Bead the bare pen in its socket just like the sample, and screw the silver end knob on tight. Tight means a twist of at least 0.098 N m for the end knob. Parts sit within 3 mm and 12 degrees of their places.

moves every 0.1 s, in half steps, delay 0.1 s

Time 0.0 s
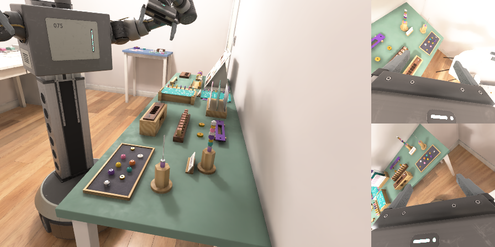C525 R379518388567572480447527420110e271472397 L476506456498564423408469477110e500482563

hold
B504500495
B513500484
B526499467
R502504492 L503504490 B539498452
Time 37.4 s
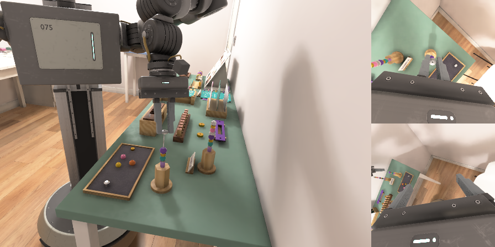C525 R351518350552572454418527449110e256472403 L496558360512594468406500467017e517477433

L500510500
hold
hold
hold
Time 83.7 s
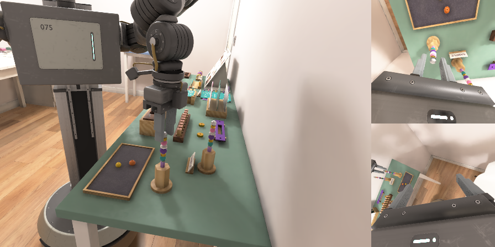C525 R351518350552572454418527449110e256472403 L495562361500600500548501588034e501472422

hold
L500496500
L500484500500496500500
L499468502500492500500
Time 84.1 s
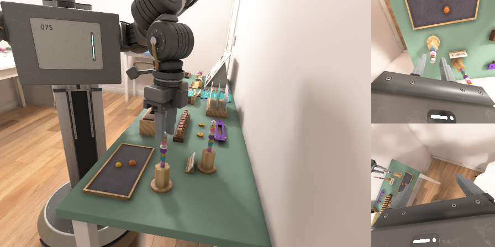C525 R351518350552572454418527449110e256472403 L495561361500600500548501588034e501472422

L497452510497484501500
L493446517493478500500
L491454527487474499500
L489464535484472500500
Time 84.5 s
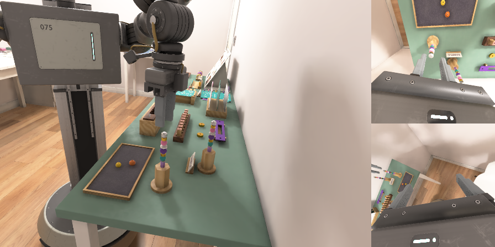C525 R351518350552572454418527449110e256472403 L494552363500600496536504593034e502467426

L487470539481474500500
L487472539482474499500
L488472537483474497500
L490474533485476498500
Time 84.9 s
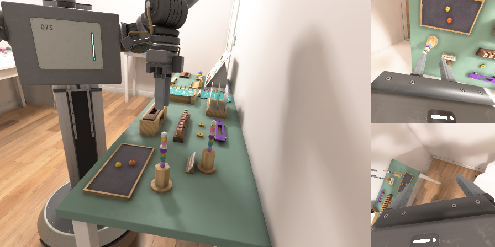C525 R351518350552572454418527449110e256472403 L492545371503598483517516597034e511463439

L490478529488480497500
L491482523490484497500
L494488518494488499500
L497492512496492500500
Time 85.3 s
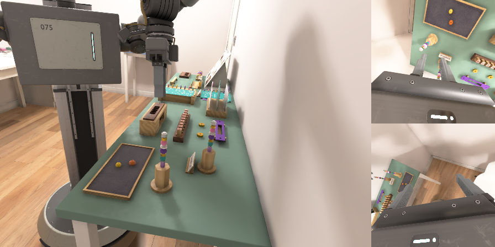C525 R351518350552572454418527449110e256472403 L490541377508596475504525597034e514460446

L499496506
hold
hold
hold
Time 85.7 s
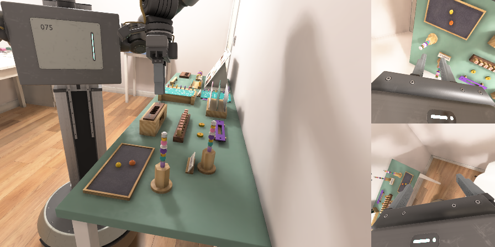C525 R351518350552572454418527449110e256472403 L490540378508596474502526596034e515459448

hold
hold
hold
hold
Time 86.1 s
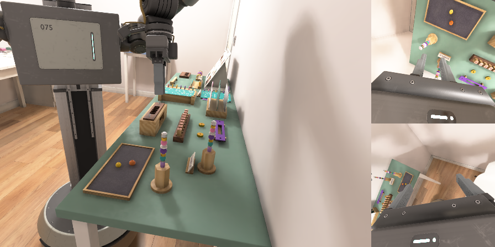C525 R351518350552572454418527449110e256472403 L490540378508596474502526596034e515459448

hold
hold
hold
hold
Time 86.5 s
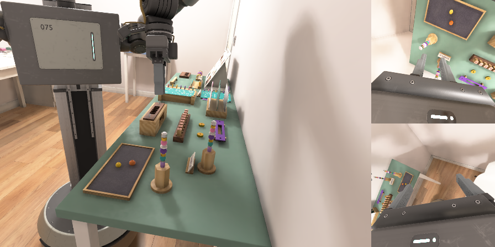C525 R351518350552572454418527449110e256472403 L490540378508596474502526596034e515459448

done
